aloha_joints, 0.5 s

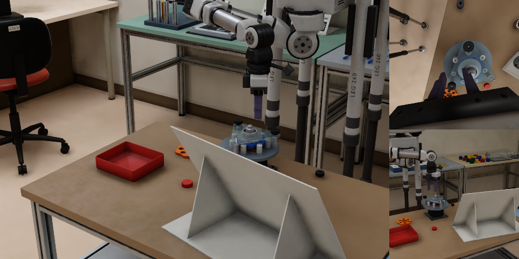R joints 62 109 -82 129 -70 84 127, 601 35 954, 0 1 -100, 87 50 0, 38. Torso joints 598. Base. Camera 2000 778 1591, -75 -52 -40, -56 83 -1
[1.086, 1.898, -1.425, 2.244, -1.222, 1.472, 2.213, 0.35, 0.598, 0.000, 0.000, 0.000]

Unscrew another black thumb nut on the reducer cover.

[1.229, 1.939, -1.495, 2.226, -1.229, 1.405, 2.634, 0.35, 0.598, 0.000, 0.000, 0.000]
